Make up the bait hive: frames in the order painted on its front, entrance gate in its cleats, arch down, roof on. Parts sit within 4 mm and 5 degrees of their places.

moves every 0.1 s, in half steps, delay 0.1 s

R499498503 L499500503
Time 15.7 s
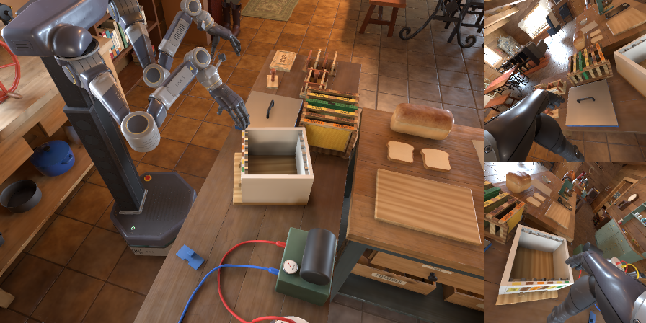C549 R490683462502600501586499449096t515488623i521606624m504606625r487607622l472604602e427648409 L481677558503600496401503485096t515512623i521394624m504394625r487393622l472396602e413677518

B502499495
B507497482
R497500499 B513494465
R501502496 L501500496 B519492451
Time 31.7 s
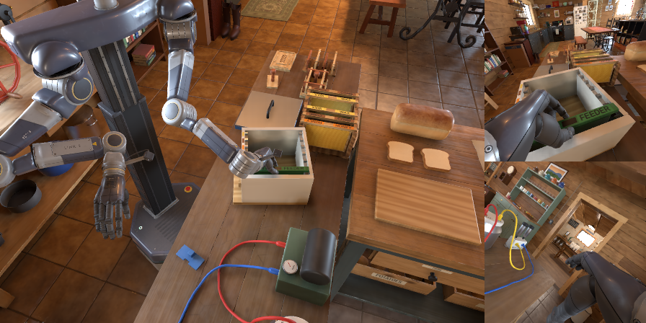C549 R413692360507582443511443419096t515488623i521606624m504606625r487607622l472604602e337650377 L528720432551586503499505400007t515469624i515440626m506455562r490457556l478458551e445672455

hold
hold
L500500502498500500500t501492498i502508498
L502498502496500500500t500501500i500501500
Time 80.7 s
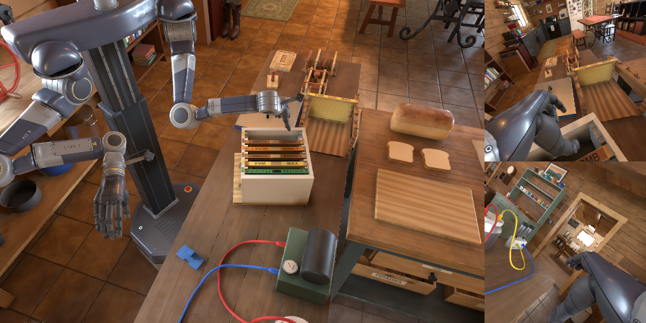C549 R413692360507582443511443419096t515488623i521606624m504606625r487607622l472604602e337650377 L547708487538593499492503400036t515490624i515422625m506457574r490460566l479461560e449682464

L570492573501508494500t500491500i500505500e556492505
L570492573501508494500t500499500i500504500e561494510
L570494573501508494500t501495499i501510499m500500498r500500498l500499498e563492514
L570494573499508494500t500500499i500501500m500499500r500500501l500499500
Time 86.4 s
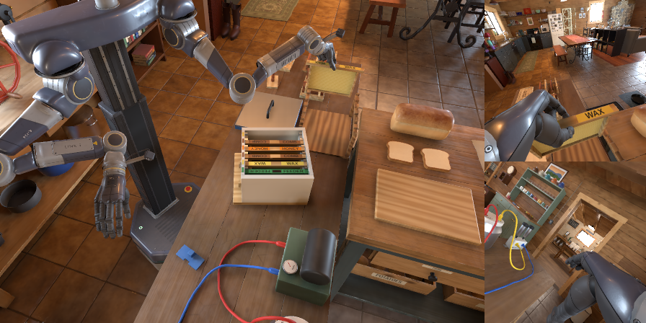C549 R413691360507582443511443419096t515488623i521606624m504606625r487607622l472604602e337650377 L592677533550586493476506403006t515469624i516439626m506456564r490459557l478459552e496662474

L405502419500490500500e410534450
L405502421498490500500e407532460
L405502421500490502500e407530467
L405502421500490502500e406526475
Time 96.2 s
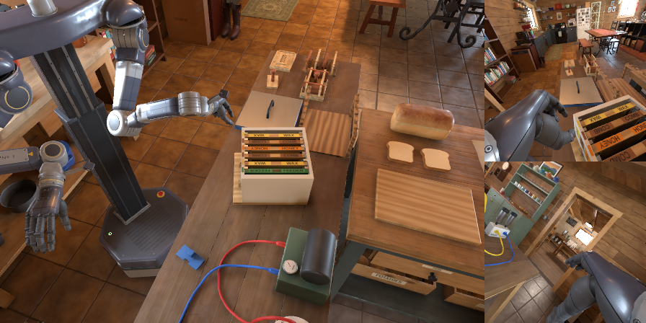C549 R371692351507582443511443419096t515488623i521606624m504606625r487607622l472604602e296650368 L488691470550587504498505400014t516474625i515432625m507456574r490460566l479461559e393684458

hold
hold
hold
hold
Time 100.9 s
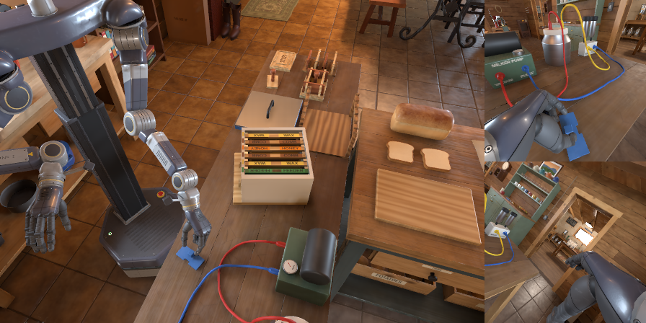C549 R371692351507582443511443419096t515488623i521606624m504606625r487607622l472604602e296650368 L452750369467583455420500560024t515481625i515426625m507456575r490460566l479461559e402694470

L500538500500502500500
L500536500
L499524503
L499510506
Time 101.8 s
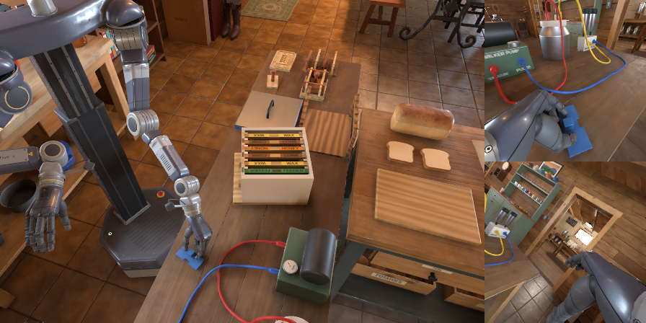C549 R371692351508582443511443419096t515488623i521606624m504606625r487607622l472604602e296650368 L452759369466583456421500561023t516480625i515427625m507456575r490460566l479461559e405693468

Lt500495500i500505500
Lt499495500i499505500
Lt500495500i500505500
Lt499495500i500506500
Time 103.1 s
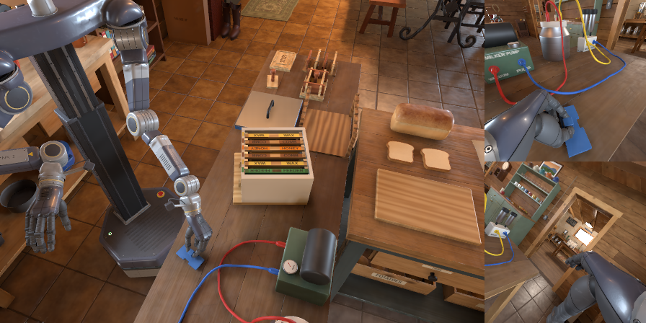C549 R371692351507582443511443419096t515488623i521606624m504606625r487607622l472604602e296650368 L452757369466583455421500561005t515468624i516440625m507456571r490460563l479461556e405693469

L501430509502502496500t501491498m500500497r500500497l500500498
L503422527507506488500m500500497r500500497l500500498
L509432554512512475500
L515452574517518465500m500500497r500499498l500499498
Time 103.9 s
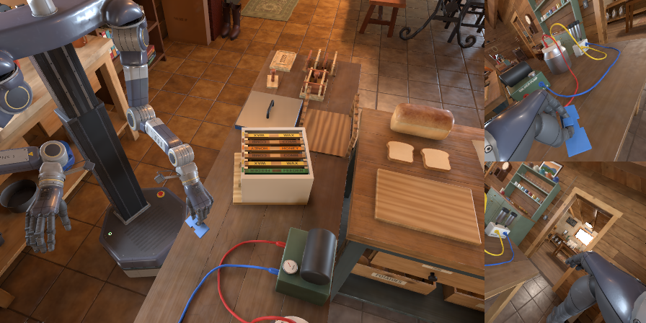C549 R371692351508582443511443419096t515488623i521606624m504606625r487607622l472604602e296650368 L458738392494597476436515576005t515468624i516440625m507456564r491459557l479460552e399700484

L515492584520522461500
L515494584521522460500
L515494584520520458500r500498499
L515494584518520459500
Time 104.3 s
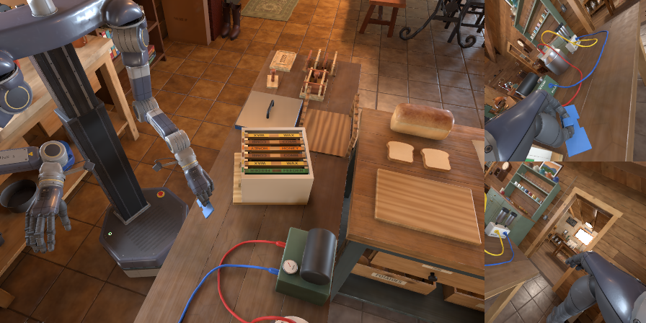C549 R371692351508582443511443419096t515488623i521606624m504606625r487607622l472604602e296650368 L462736410522597490455519587006t515468624i516440625m507455563r490459556l478459551e399704501

L515496584519520461500
L516496585519520461500
L515496584519520461500e518482596
L516496585519520461500
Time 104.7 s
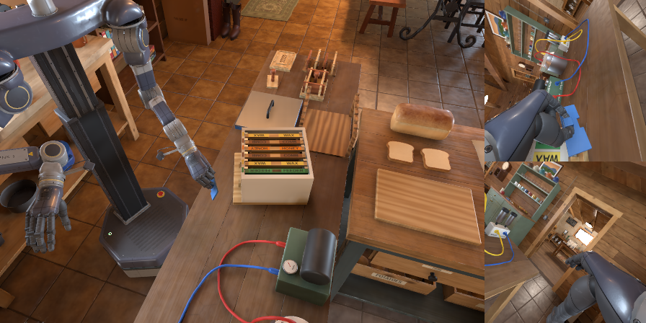C549 R371692351507582443511443419096t515488623i521606624m504606625r487607622l472604602e296650368 L467735429550587498475517595006t515468624i516440625m507455563r490457556l478459551e401703522

L518496584518520459500
L520500585518520459500
L525502584519520461500
L542512571517516467500
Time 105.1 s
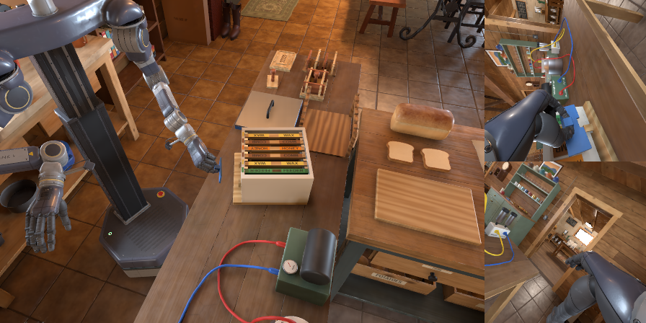C549 R371692351507582443511443419096t515488623i521606624m504606625r487607622l472604602e296650368 L473734450577564499497505600006t515468624i516440625m507455563r490457556l478459551e404693548

L563528545510510479500
L569534521505504489500
L557526506
L533516500
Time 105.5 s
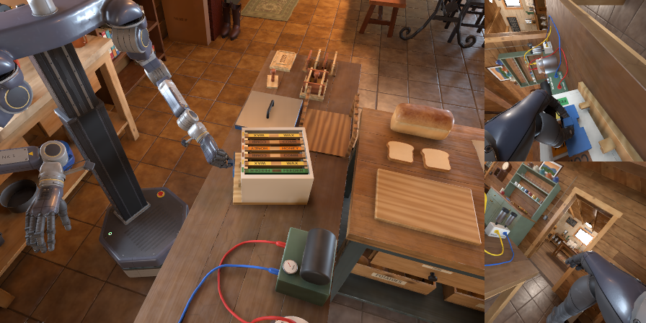C549 R372692351507582443511443419096t515488623i521606624m504606625r487607622l472604602e296650368 L487739456583556498502500600006t515468624i516440625m507455563r490457556l478459551e408693548

hold
L499498503
hold
hold
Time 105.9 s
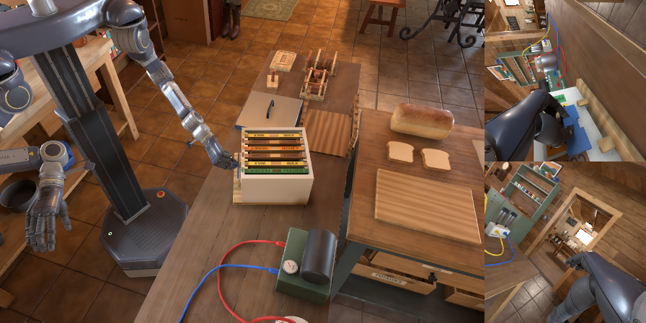C549 R371692351508582443511443419096t515488623i521606624m504606625r487607622l472604602e296650368 L488740456583556498502500600006t515468624i516440625m507455563r490457556l478459551e409693547

L507504500505498497500
L513510498510496493500t502491498i500508498
L512512499508496494500
L506512501505498497500
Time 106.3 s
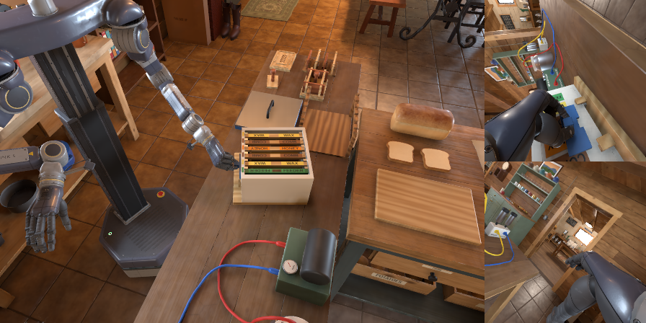C549 R372692351507582443511443419096t515488623i521606624m504606625r487607622l472604602e296650368 L490742456584554502500496600006t516468624i516439626m507455563r490457556l478459551e408694545

L501512502
L497508499
L498504497498500501500
L499502496496500501500
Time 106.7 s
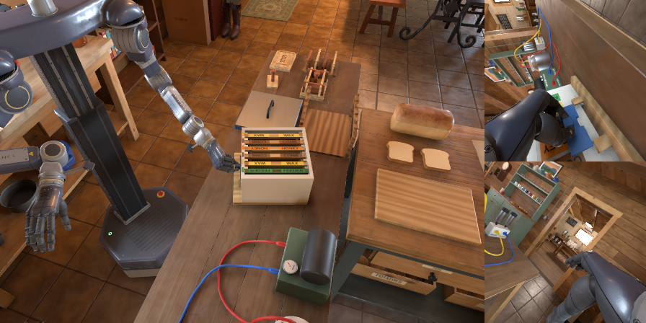C549 R371692351507582443511443419096t515488623i521606624m504606625r487607622l472604602e296650368 L491744455585553503499494600006t516468625i515440626m507455563r490457556l478459551e407696542

L500502500488500501500
L501504504484500501500
L500508507487500499500
L500512507493500500500
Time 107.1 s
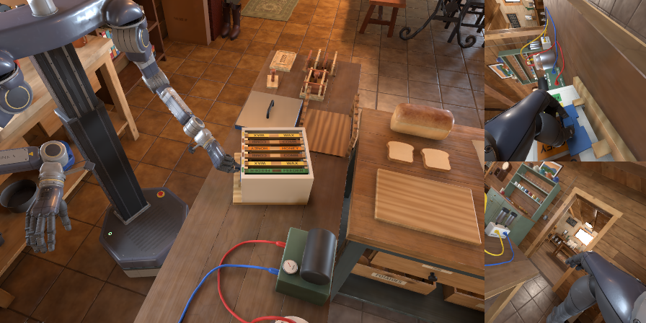C549 R371692351507582443511443419096t515488623i521606624m504606625r487607622l472604602e296650368 L491745455585553499499504600006t516468625i515440626m507455563r490457556l478459551e402697541

hold
hold
Lt499491497
hold
L499500503
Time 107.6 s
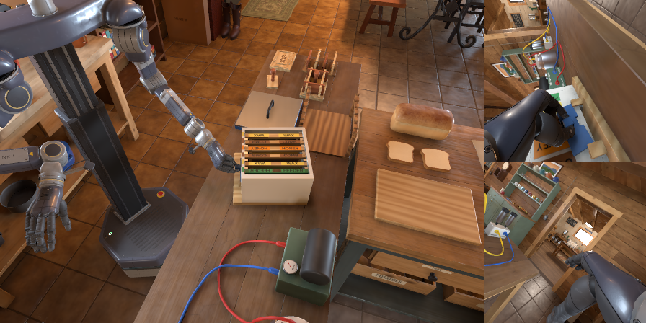C549 R371692351507582443511443419096t515488623i521606624m504606625r487607622l472604602e296650368 L491746456585553498500505600006t517468625i515440626m507455563r490457556l478459551e402697540

L499496510504502499500
L500492514511502498500
L501492509518500498500
L501496502522500500500e545490513
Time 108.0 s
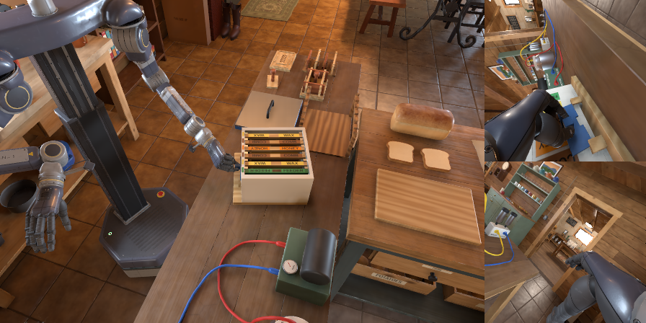C549 R371692351507582443511443419096t515488623i521606624m504606625r487607622l472604602e296650368 L491745457585553501501497600006t516468624i515439626m507455563r490457556l478459551e406695543

L499502498519500499500
L499504496514500500500t498492498i501510497
L501508497
L500508500
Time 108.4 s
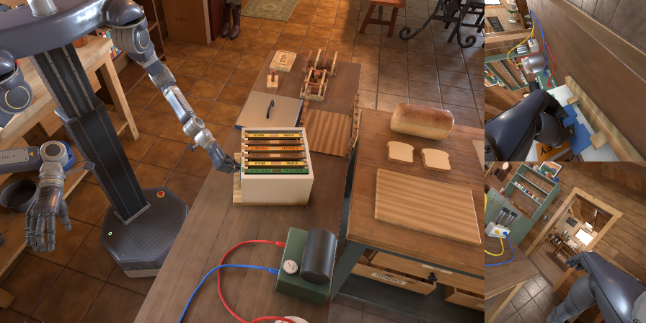C549 R371692351507582443511443419096t515488623i521606624m504606625r487607622l472604602e296650368 L491746456585553506501486599006t516468624i515439626m507455563r490457556l478459551e411695544

L499506503
L499502503
L499500503502498499500
hold
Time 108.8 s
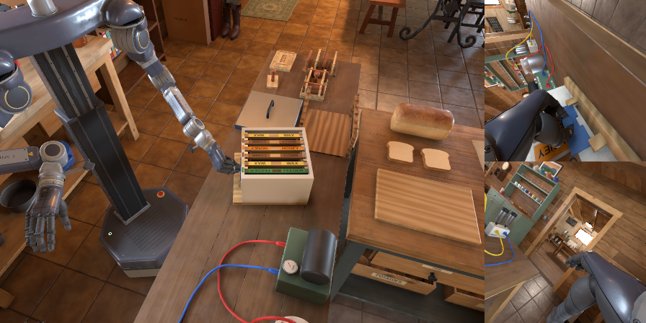C549 R371692351507582443511443419096t515488623i521606624m504606625r487607622l472604602e296650368 L491747456585552507501486599006t515468624i515439626m507455563r490457556l478459551e411695543

L499500503500500500500
hold
L501502504
L501510504496498501500
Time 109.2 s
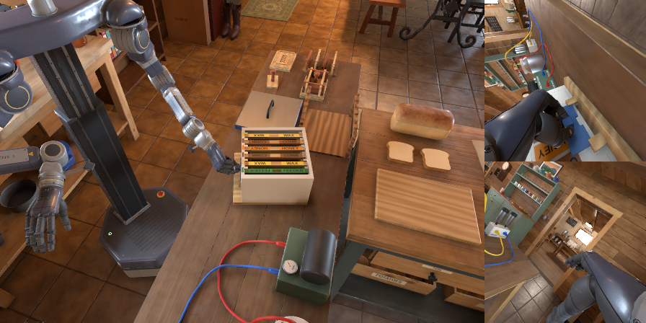C549 R371692351507582443511443419096t515488623i521606624m504606625r487607622l472604602e296650368 L491747456585552507500486599006t515468624i515439626m507455563r490457556l478459551e410696542

L501518502491498501500
L499518503
L499516503
L499512503
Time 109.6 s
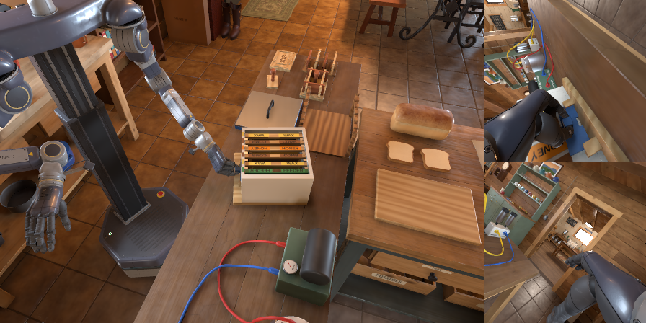C549 R371692351507582443511443419096t515488623i521606624m504606625r487607622l472604602e296650368 L491750456585553506500490599005t514467624i515439626m507455563r490457556l478459551e407697540

L499508503
hold
hold
hold
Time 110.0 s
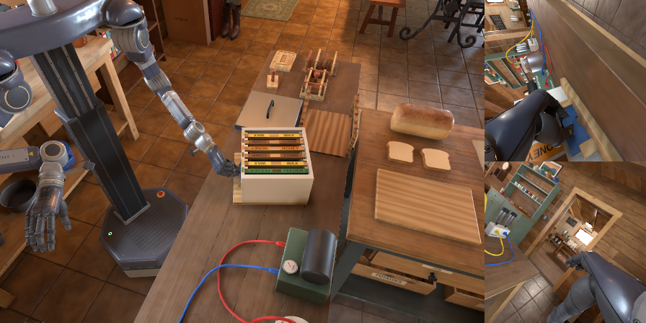C549 R371692351507582443511443419096t515488623i521606624m504606625r487607622l472604602e296650368 L491751456585553506500490599006t515468624i515439626m507455563r490457556l478459551e406697539

Lt500496499i501505499
L500502500t500499500i500499500
L498500501t500501500i500498500
Lt500502500i500497500
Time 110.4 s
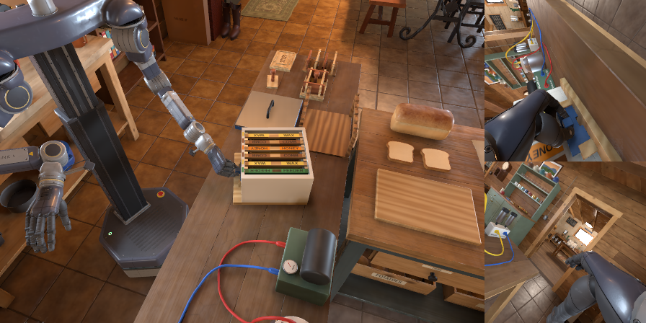C549 R371692351507582443511443419096t515488623i521606624m504606625r487607622l472604602e296650368 L491752456585553506500490599007t515469625i515438626m507455563r490457556l478459551e406697539

L497496502t500504500i500496500
L494494502t500508500i500492500m500500502r500501502l500501501
L482486502t500508500i499492500m500502506r500503503l501503503
L469474501m500501506r500502506l501502505e496490522
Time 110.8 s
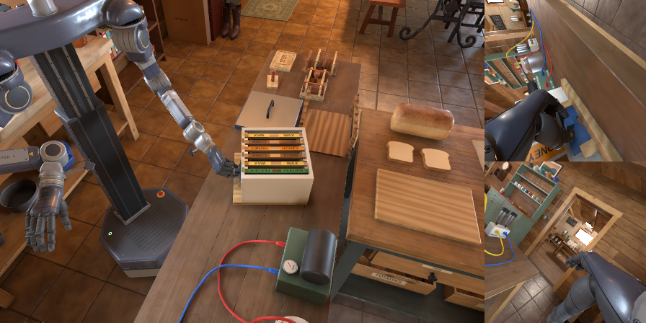C549 R372692351507582443511443419096t515488623i521606624m504606625r487607622l472604602e296650368 L490751456585553506500490599016t515475625i515432626m507455564r490458557l478459552e406697540

L456452503m499500506r500501504l500501503e499482534
L449432503m499500506l500500502e500478540
L456410503m500501504r500500502l500500502e512476540
L469392501m500500503e525476534
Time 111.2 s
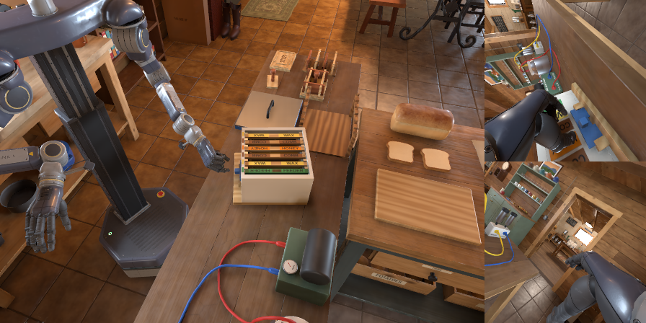C549 R371692351507582443511443419096t515488623i521606624m504606625r487607622l472604602e296650368 L480739456585553506500490599021t515478625i515428626m506456572r490459561l478461556e405694547

L479382502r500500502e530480523
L485382503r500500502l501500502e527488511
L487388502m500500501r500500502e523498499
L488398501r500500502e518506488
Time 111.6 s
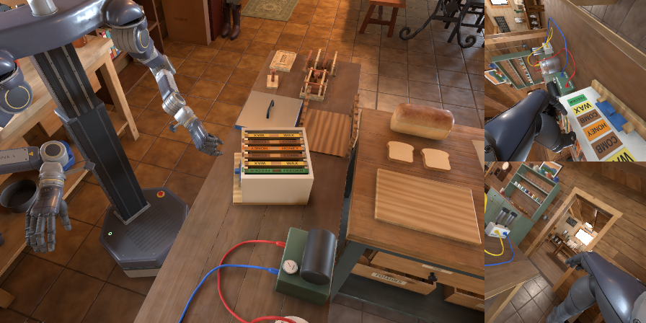C549 R372692351507582443511443419096t515488623i521606624m504606625r487607622l472604602e296650368 L476713456585553505500490599022t515479625i515428626m506456574r490459564l479461558e411689553

L491420501r500500502l500500501e514510481
L494444502e508512480
L497470502
hold
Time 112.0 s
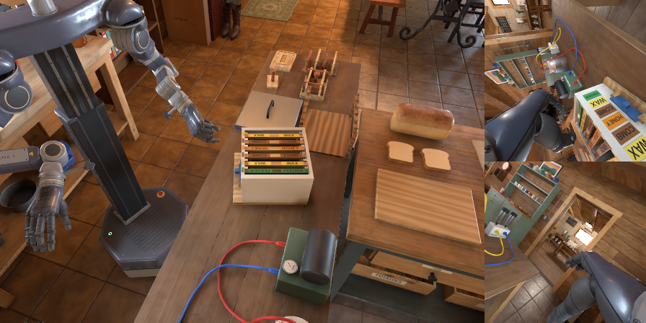C549 R371692351507582443511443419096t515488623i521606624m504606625r487607622l472604602e296650368 L474697456585553505500490599022t515479625i515428626m506457574r490460566l479461559e414691549

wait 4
L498500501
hold
hold
hold
B500507502
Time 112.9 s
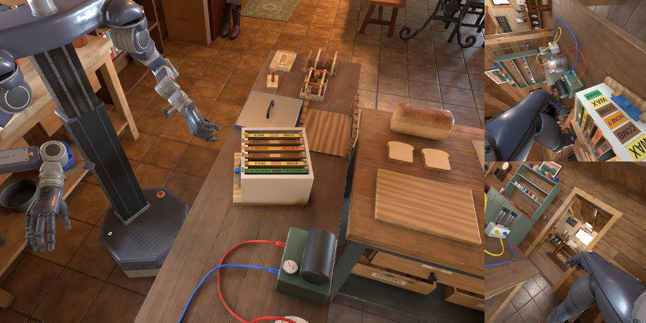C549 R371692351507582443511443419096t515488623i521606624m504606625r487607622l472604602e296650368 L474697456585553506500490599022t515479625i515428626m506457574r490460566l479461559e414691549

B499519506
B499532510
B499543514
B498551517
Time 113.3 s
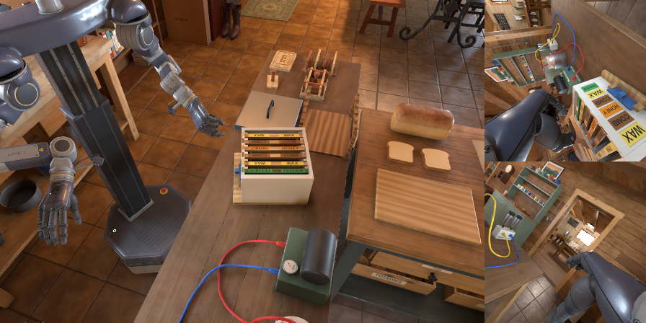C549 R380692358509582444513443419096t515488623i521606624m504606625r487607622l472604602e303650373 L480697465585553508498490599022t515479625i515428626m506457574r490460566l479461559e418691556

B498557519
B498559520
B498559520
B498555518
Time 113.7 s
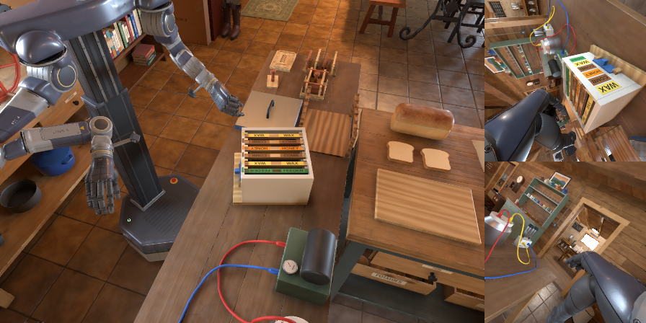C549 R405691381512582444518443420096t515488623i521606624m504606625r487607622l472604602e325650389 L499697494584553513492490599022t515479625i515428626m506457574r490460566l479461559e429691578

B498548516
B498539513
L494498496 B499528509
B500515505
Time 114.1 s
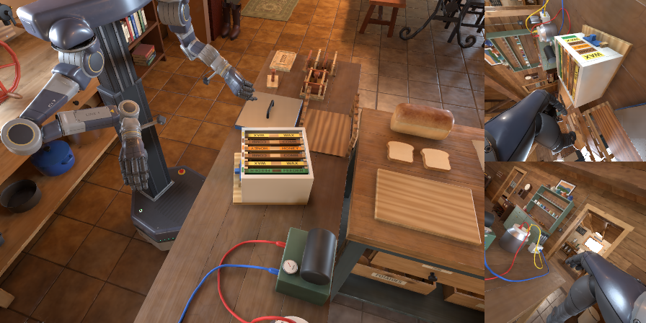C549 R423691400514582444522443421096t515488623i521606624m504606625r487607622l472604602e343650405 L511697517583553516487490599022t515479625i515428626m506457574r490460566l479461559e438691599

hold
hold
hold
hold
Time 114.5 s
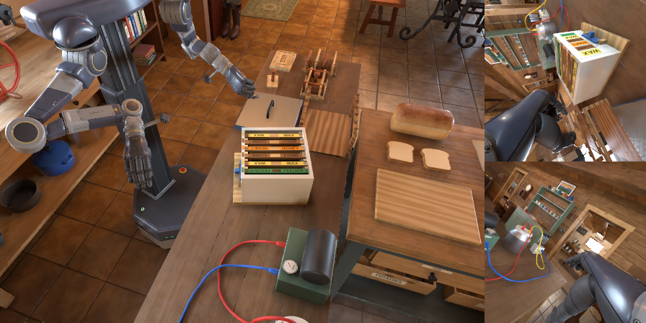C549 R423692400515582445522443421096t515488623i521606624m504606625r487607622l472604602e346650408 L511697518583553517487490599022t515479625i515428626m506457574r490460566l479461559e440691602

hold
hold
hold
hold
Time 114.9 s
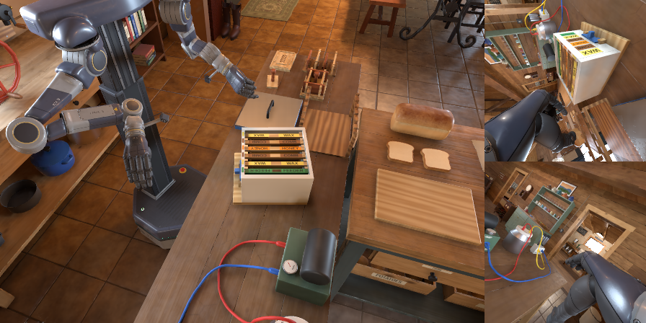C549 R424691401515582445522443421096t515488623i521606624m504606625r487607622l472604602e346650408 L512697519583553517487490599022t515479625i515428626m506457574r490460566l479461559e440691602

hold
Li500499500
Lt500507501i501492501m500500508r500501503l500500501
Lt500518501i502482501m498488532r499500522l501503511
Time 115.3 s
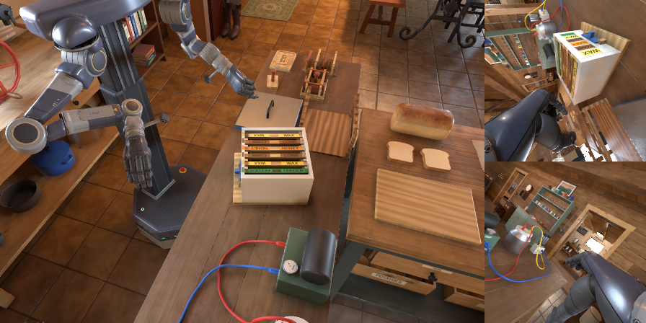C549 R424692401515582445522443421096t515488623i521606624m504606625r487607622l472604602e347650408 L512697518583553517487490599022t515479625i515427626m506457574r490460566l479461560e440691603

Lt500528499i504474499m497459547r497477549l500492536
Lt500527497i506475497m498445539r496447551l494462547
Li504485497m500451519r498435531l492439532
Li502493498m501472503r500459508l493446509
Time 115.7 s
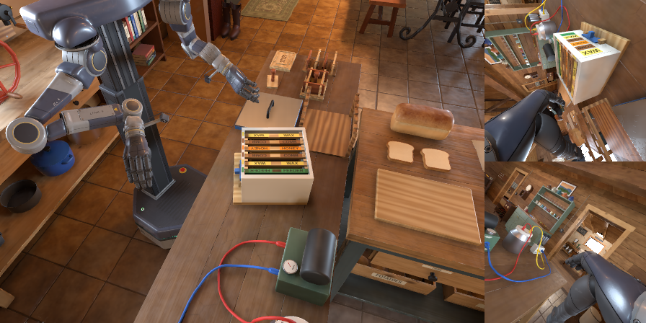C549 R424692401515582445522443421096t515488623i521606624m504606625r487607622l472604602e347650408 L512697518583553517487490599087t515508624i520398625m503413624r487427621l477442605e440691603

Lm500488500r501479498l498471495
Ll501489496
Lr500495499l500494497
Ll500496498
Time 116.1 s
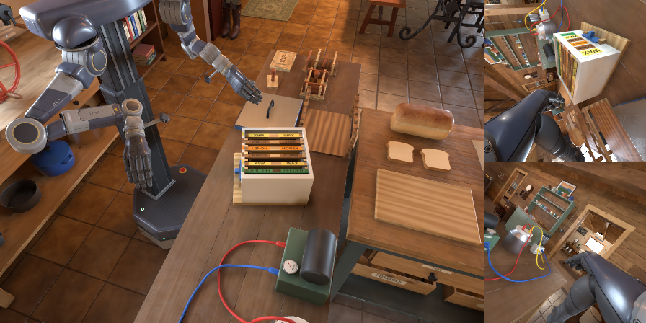C549 R424692401515582445522443421096t515488623i521606624m504606625r487607622l472604602e347650408 L512697518583553517487490599096t515512623i521394624m504394625r488394622l472398604e440691602

hold
hold
L507498510494494505500t500488501i500511501m500506500r500506500l500505503
L515498517486486513500t500482501i500517501m500512500r500512500l500509505
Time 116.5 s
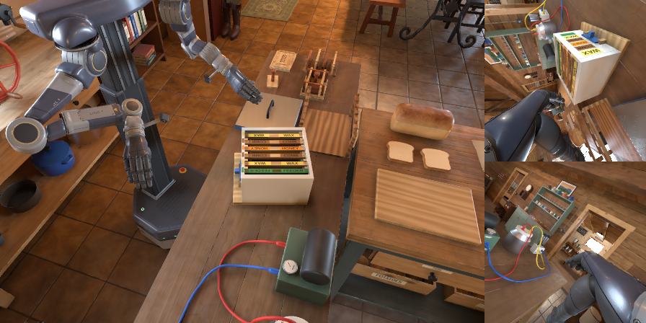C549 R424692401515582445522443421096t515488623i521606624m504606625r487607622l472604602e347650408 L512697518583553517486490599096t515512623i521395624m504394625r487394621l472396602e440691602

L521498525480480519500t500483501i500515501m500512500r500512500l500509504
L526498532475476521500t500486500i500513500m500512500r500512500l501509504
L532498538471472523500t500487500i500514500m500512500r500512500l501508503
L534500542467470523500t500488500i500513500m500512500r500512500l500514502
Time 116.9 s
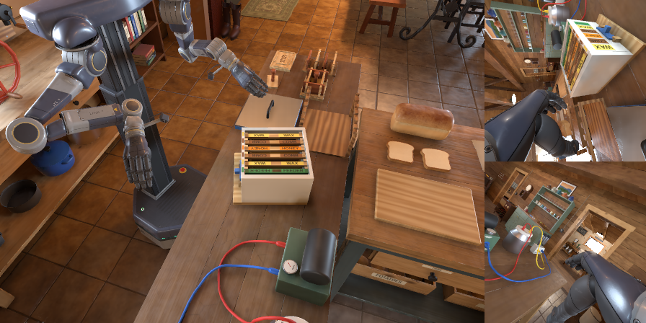C549 R424692401515582445522443421096t515488623i521606624m504606625r487607622l472604602e347650408 L517697524571568519471503596064t515491624i521415625m504409625r488409622l472407608e437694599

L534502543463470520500t500496500i500505500m500512500r500512500l500513501
L533506546462470518500t500498500i500504500m500510500r500510500l500510499e480506490
L531510550461470517500t500498500m500505500r500505500l500502499
L531516550463470516500m500504500r500503500l500502500
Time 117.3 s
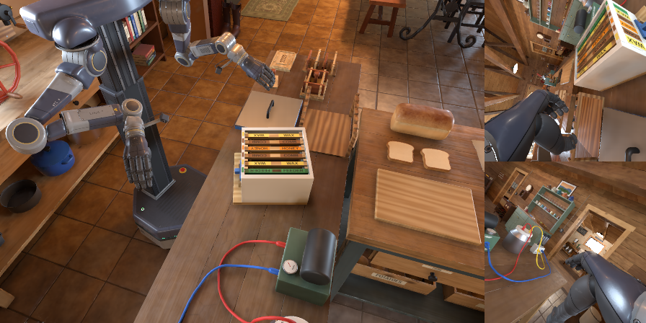C549 R424692401515582445522443421096t515488623i521606624m504606625r487607622l472604602e346650408 L524699533555583512448522582045t515484624i520424625m504424625r488423622l473422609e432696594

L529524550461470512500t500501500i501500500m500500501
L527530551461470510500t501497500i500502500m500502500
L525542552460470508500t500498500i500501500m500501500r500501500
L524556550460470504500t500496500m500502499
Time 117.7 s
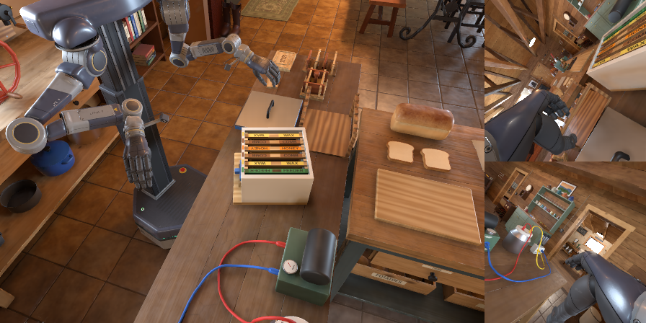C549 R424692401515582445522443421096t515488623i521606624m504606625r487607622l472604602e346650408 L531707545544590495426540555040t515481624i521427625m504426625r488425622l473424609e423696593

L522578549462472503500t500499500i500499500m500500499
L517594545467476501500m500499500
L511598532478482500500t500501500m500499500
L507590519487490500500
